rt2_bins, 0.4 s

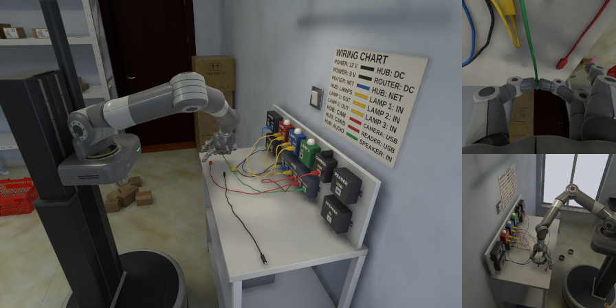R 504 359 61, -14 48 -87, -98 -20 5, 2, tips 0 -17 158, 30 95 176, 0 8 160, -30 95 176. Camera 507 -860 671, 4 89 -45, 100 -4 -1

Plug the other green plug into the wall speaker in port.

0 138 92 134 128 130 106 255 128 128 128 128 128 128 128 128 128 128 128 128
